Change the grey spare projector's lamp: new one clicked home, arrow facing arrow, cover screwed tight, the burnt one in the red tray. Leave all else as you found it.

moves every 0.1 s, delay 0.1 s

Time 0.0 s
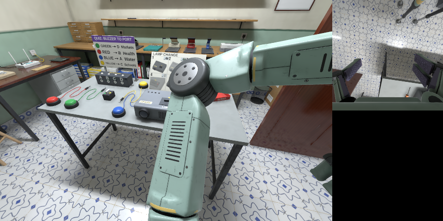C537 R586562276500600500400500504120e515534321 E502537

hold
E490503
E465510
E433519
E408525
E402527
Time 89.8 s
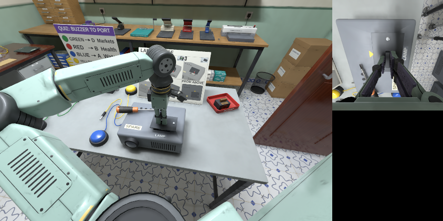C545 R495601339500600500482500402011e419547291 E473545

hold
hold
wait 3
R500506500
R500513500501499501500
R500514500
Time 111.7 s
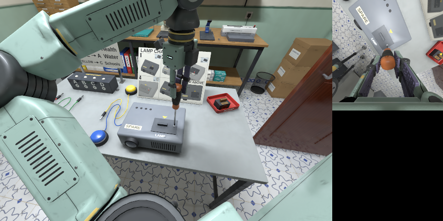C545 R508564337500600500565500576032e433532296 E473545

R500506500500525500500
R500505500500546500500e499527521
R500504500500556500500e500526520
R500504500499559500500e500514510
R500504500499561500500e500507504
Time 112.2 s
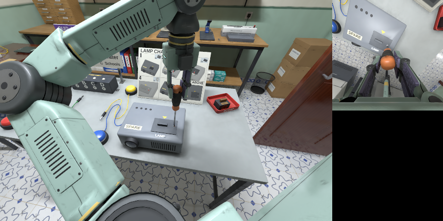C545 R508565337500600500599500517032e433540302 E473545

R500504499499559500500e499504501
R500504499499559500500e499501499
R499504499499561500500e498500498
R499504500499561501500e499504502
R499504500499560501500e500505503
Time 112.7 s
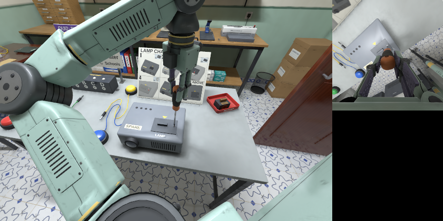C545 R508564336500600501550500413032e433541303 E473545

R499504500499561501500e499502500
R499504500500560501500e497499497
R499504500500559501500e499501500
R499505501500560501500e499503501
R499505501499559501500e499502500
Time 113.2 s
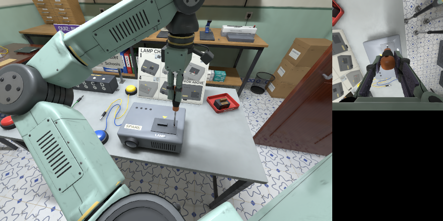C545 R508564336500600501453500412032e432541303 E473545

R499505501499560501500e499500499
R499505501500560501500e499500499
R499505501500559500500e499501500
R500505501500560501500e499501500
R500505501500561501500e500505503
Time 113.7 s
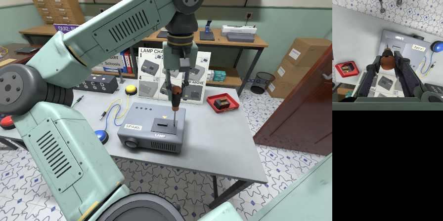C545 R508565336500600500401500515032e432541303 E473545

R500505501500561501500e500505503
R500504502499557500500e501510507
R500500501500534500500
R500496500500508500500
R500495500500478500500
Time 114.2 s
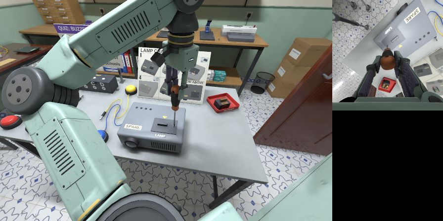C545 R508564336500600500437500578032e433543305 E473545

R500497499501453500500
R499499499501442500500
R499499500500442500500e498475479
R500499500500442499500e500481484
R500500499501440499500e500493493
